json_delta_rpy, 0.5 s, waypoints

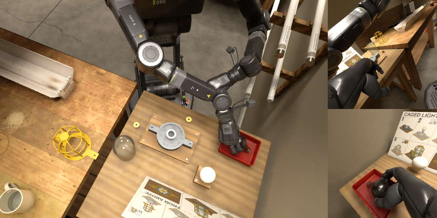R 595 211 51, 15 51 -84, 96 -27 0, 51, tips 15 13 124, 24 80 125, 6 79 125, -10 43 56, -22 42 51. L 346 122 59, -5 -35 -94, -36 88 -31, 27, tips 15 -18 124, 16 -76 125, 6 -44 74, -10 -40 66, -22 -39 60. Base. Camera 789 -173 947, -39 10 -91, 16 99 4

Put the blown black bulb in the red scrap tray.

{"right": {"position": {"x": -0.7, "y": -1.9, "z": -22.2}, "rotation": {"roll": -0.1, "pitch": 0.1, "yaw": -0.1}, "grip": 0.37, "thumb": {"thumb_x": 1.1, "thumb_y": 18.3, "thumb_z": -2.3}, "index": {"index_x": -1.2, "index_y": -9.3, "index_z": -1.0}, "middle": {"middle_x": 0.0, "middle_y": -7.0, "middle_z": -1.0}, "ring": {"ring_x": -0.2, "ring_y": 0.3, "ring_z": -0.2}, "little": {"little_x": 0.4, "little_y": 0.0, "little_z": 0.0}}, "left": {"position": {"x": 0.4, "y": 0.3, "z": -0.3}, "grip": 0.29, "index": {"index_x": 0.3, "index_y": 0.1, "index_z": 0.0}, "middle": {"middle_x": 0.0, "middle_y": -0.4, "middle_z": 0.1}, "ring": {"ring_x": 0.0, "ring_y": 0.0, "ring_z": 0.2}, "little": {"little_x": 0.6, "little_y": -0.1, "little_z": -0.6}}}
